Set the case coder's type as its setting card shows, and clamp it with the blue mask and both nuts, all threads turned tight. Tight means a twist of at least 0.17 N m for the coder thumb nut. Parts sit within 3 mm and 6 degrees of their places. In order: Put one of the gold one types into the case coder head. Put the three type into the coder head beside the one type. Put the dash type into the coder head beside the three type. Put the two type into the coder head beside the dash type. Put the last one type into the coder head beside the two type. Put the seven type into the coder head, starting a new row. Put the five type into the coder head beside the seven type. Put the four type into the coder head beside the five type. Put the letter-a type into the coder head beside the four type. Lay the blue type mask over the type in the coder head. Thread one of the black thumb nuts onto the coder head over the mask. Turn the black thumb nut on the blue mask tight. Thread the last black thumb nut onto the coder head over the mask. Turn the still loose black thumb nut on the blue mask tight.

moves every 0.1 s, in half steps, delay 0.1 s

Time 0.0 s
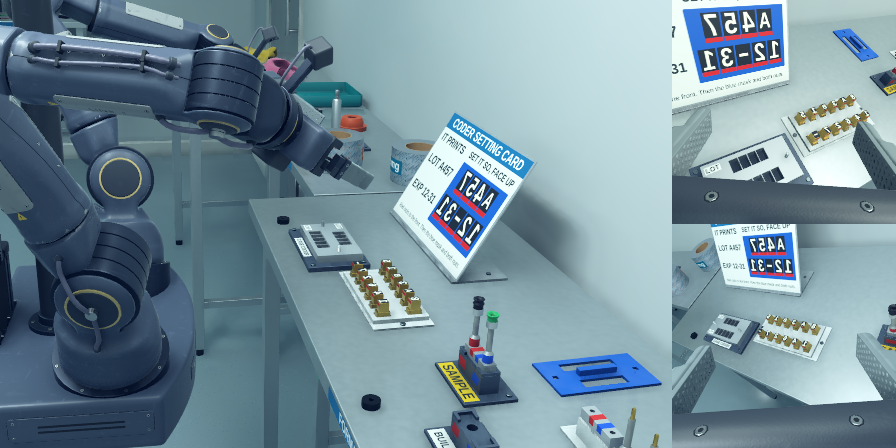C521 R503569496547548575569533436110e398538465 L493589613581548467470485406110e374538609

hold
B503504506
B510513520
B519525537
B526536553
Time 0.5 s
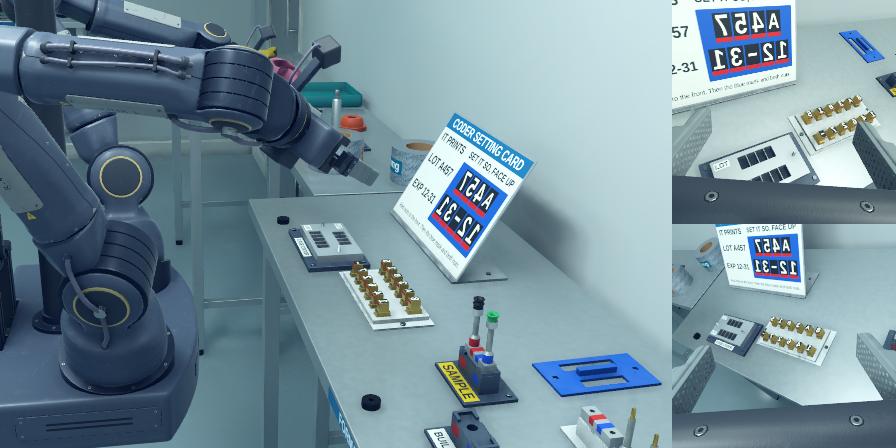C521 R504569499545547576571533437110e401538467 L492588617582548469472485405110e374538611

B530542562
B531543563
B528538557
B521529543
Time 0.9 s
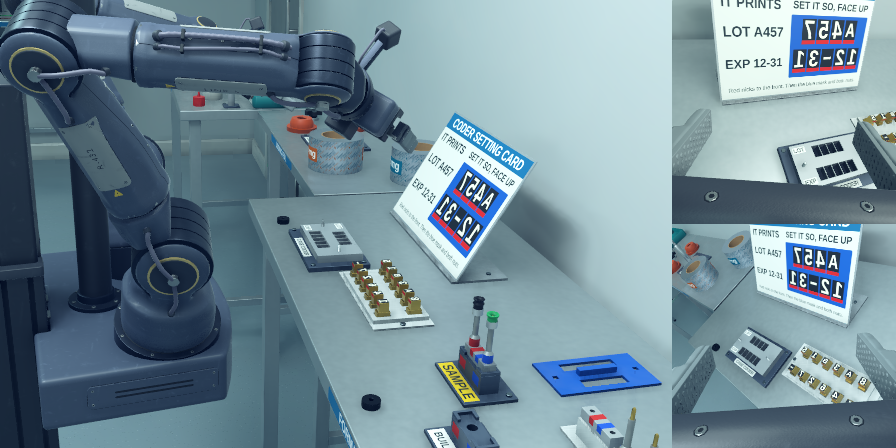C521 R519569540530548583581533451110e421538485 L485589653586548484490485402110e371538623

B512517526
hold
hold
hold
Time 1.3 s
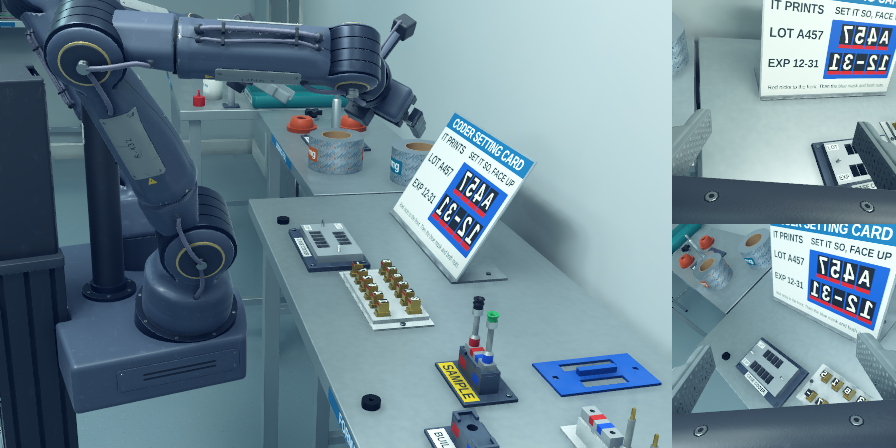C521 R522569554525548584584533457110e430538496 L481589665587548489496485401110e368538629

hold
hold
hold
hold
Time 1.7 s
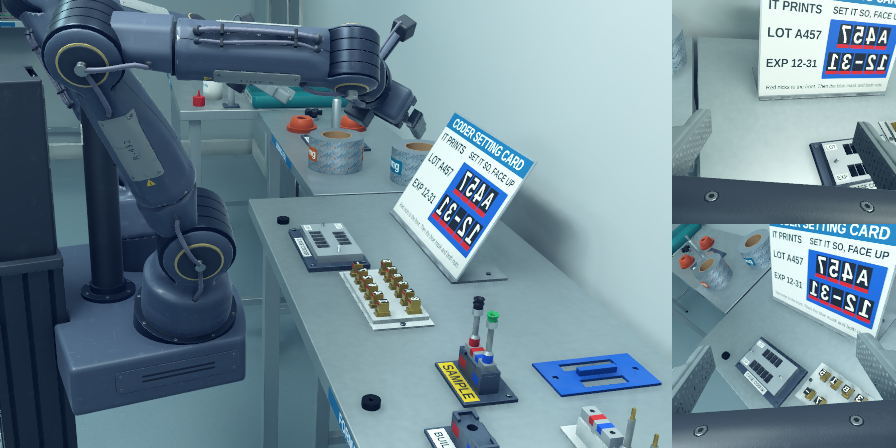C521 R522569554525548584584533457110e430538496 L481589664587548490496485401110e368538628

hold
R503516499481476471480 L482508524526502512500
R504534498462452441500 L464516548554506524500
R507542497452442428500 L454520559567508532500
R508542496452442428500 L453522560566508534500
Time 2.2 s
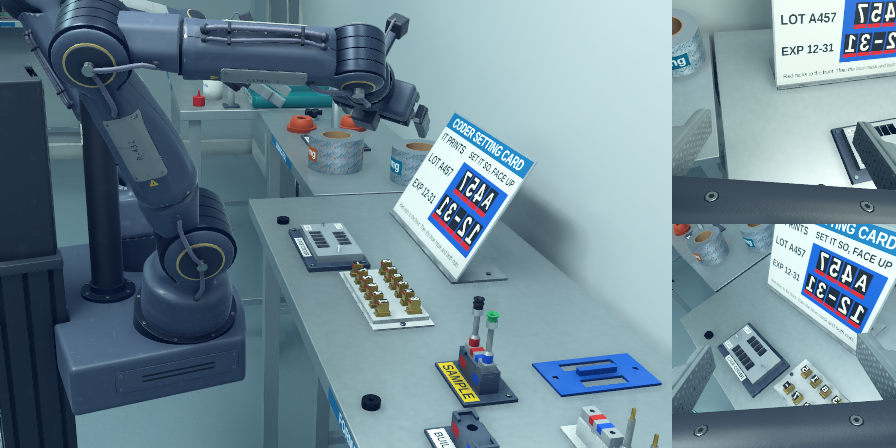C521 R522571554523552583592517464110e432538495 L478590668584554495496497400110e368538626

R508540496452438430500 L452518562565510536500
R508542496453432433500 L451518564565512540500
R507542497454426439500 L452518562563512542500
R507542497456422443500 L451516564562514543500
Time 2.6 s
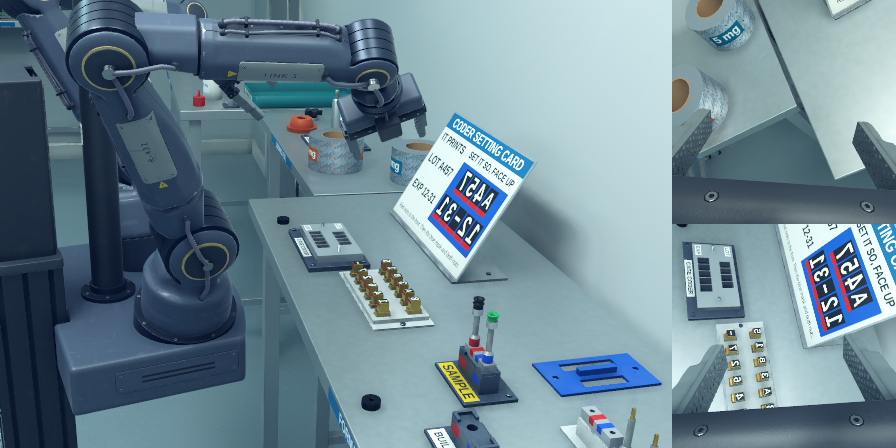C521 R524581553519569570589458517090e437538492 L467595681566571522481545413110e370536619

R506540494459420446500 L450514561560514547500
R506540494462420449500 L450514561555512548500
R506540494463416451500 L453512557551512546500
R507540497462412456500 L460508550545512541500
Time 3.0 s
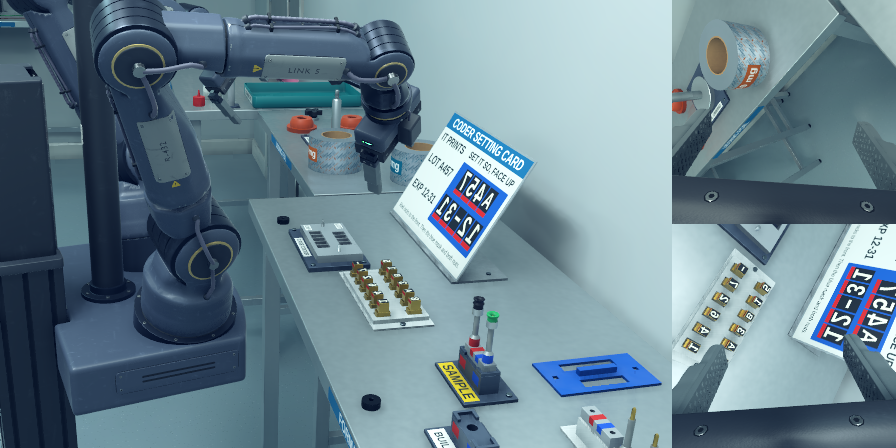C521 R525589552513581558549444567090e445537492 L458597693548575546458565437110e376534613

R506538494463410461500 L476504530528506526500
R506538494464408464500
R506538494464406464500 L497500501502500501500
R508538496466408468500
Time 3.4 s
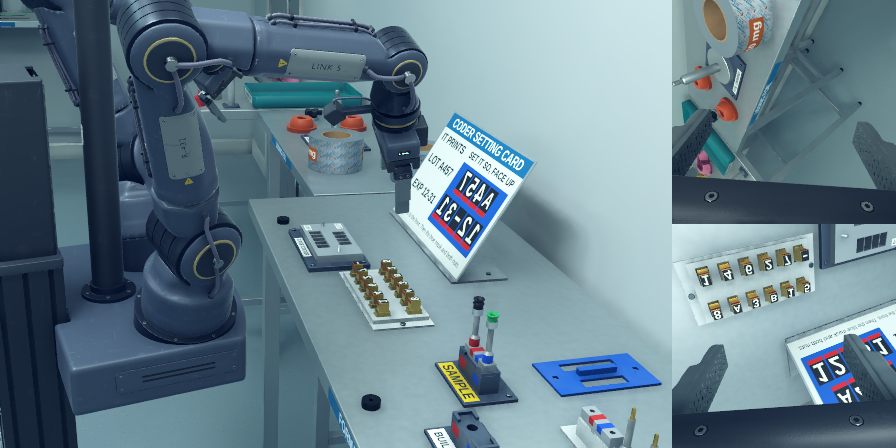C521 R527598551507592539472464589090e453535494 L452599701533571563438567458110e381532611

R506538494469404475500
R504536493471400486500
R504536493472398491500
R506536494474400492500
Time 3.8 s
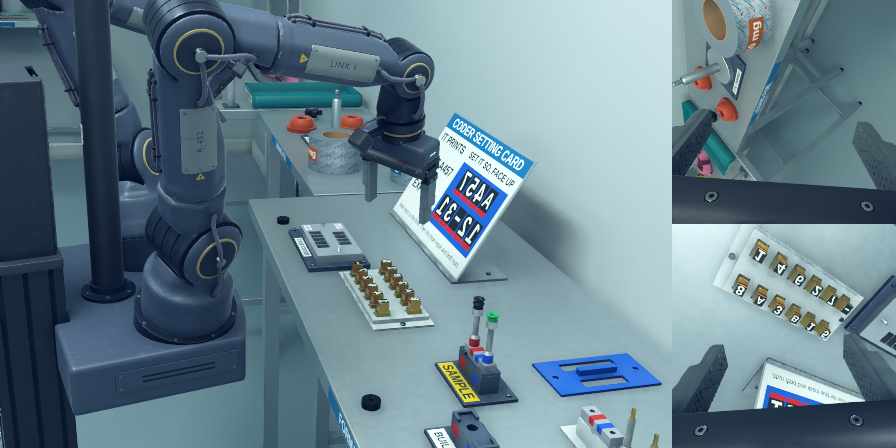C521 R528606550503598522416491553090e460533499 L452599701534571562438567458110e381532611

R506536494474400492500
R506534494474404492500
R505522496483438496500
R501506498494478498500
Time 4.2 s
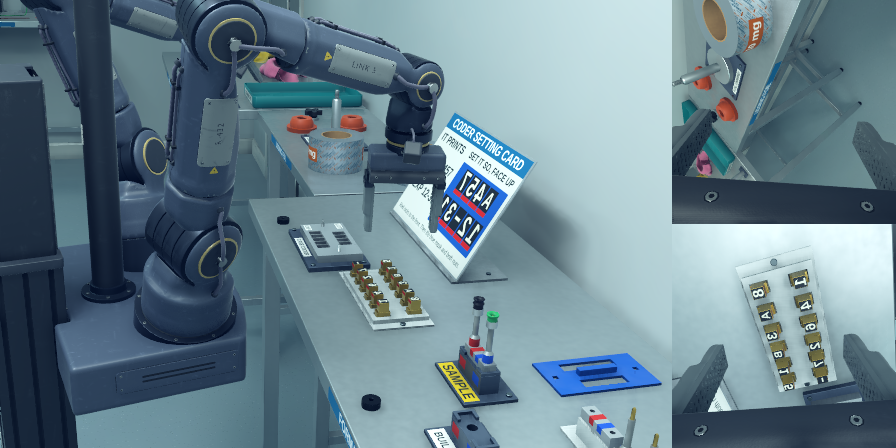C521 R530614548499600503401500484090e468532506 L452599701534571562438566458110e381532611

hold
hold
hold
hold
hold
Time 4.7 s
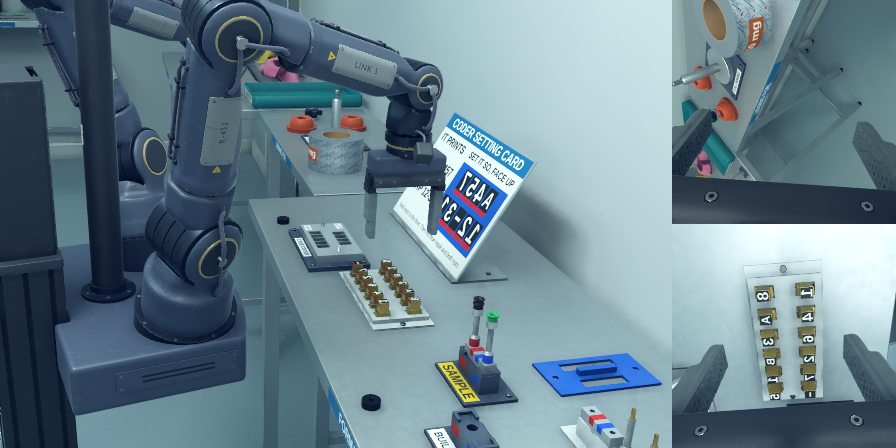C521 R530615548500600500403500475090e468532507 L452599701534571562438566458110e381532611

R498498499 L497498501
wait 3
R489526491500500500460 L498500499
R483556479500500500460
R478578471500502500460
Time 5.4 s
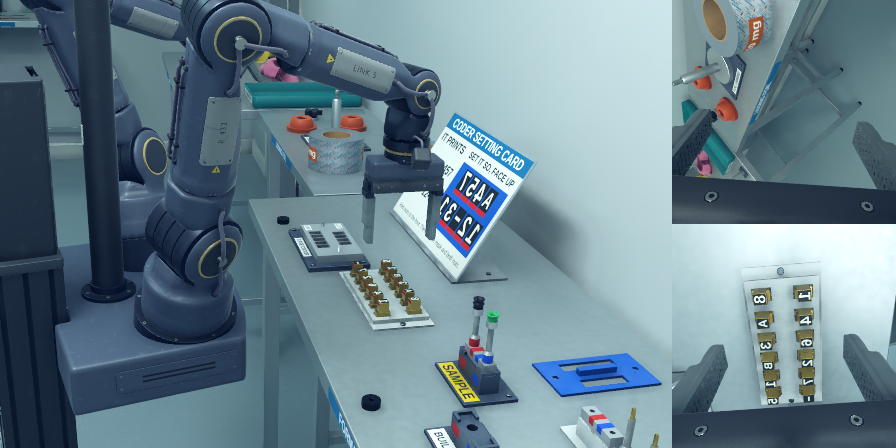C521 R529619547500600500403500475090e468532507 L451599701534571562438566458110e381532611

R477584470
R479576477500500500460
R487564484500500500460
R492554490
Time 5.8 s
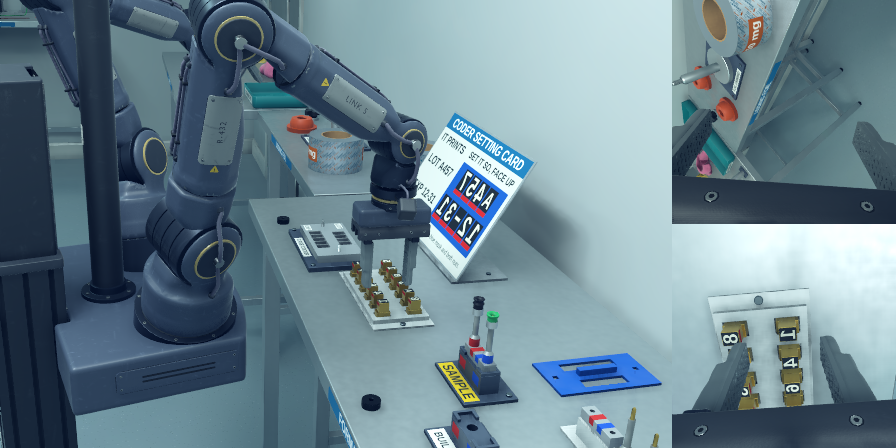C521 R525635542500600500403500475050e470532508 L451599701534571562438566458110e381532611

R496546495
R498526499
hold
hold
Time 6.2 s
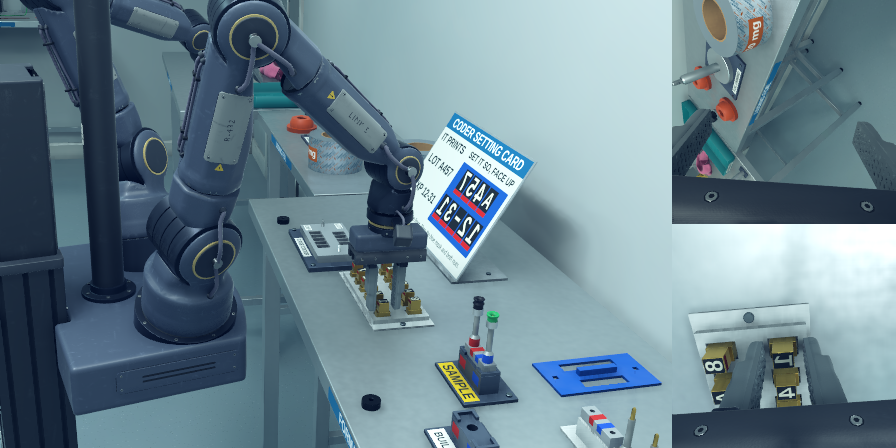C521 R525643541500600500403500476029e475532512 L452599701534571562438566458110e381532611

hold
R500500500
hold
hold
hold
